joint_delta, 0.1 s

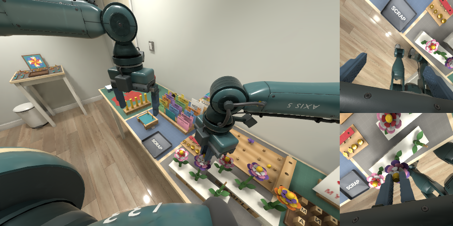R joints 104 19 -94 114 -77 85 -35, 337 -10 229, 0 0 -100, -77 -64 0, 13. L joints -29 130 51 119 127 -85 54, 353 222 341, 0 0 -100, 0 -100 0, 110. Torso joints 429. Base. Camera 110 29 550, 74 27 -62, 34 -94 0

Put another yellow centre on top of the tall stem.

R494493494504491493509487 B500500500
